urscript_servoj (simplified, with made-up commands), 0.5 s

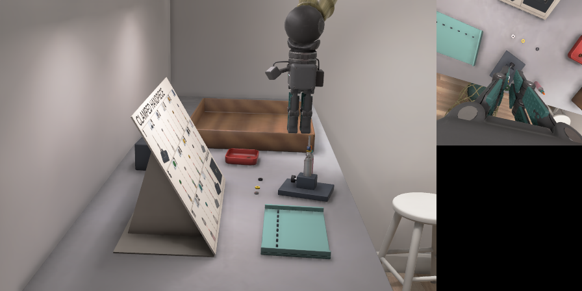R joints 145 46 22 121 -67 -56 59, 615 -322 171, 0 -1 -100, -23 -97 1, 12. Torso joints 646. Camera 1080 919 497, -21 -94 -28, -98 21 2
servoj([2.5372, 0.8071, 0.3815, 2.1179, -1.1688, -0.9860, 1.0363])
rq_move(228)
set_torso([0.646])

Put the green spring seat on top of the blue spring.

servoj([2.5448, 0.8075, 0.3717, 2.1343, -1.1745, -0.9780, 1.0550])
rq_move(234)
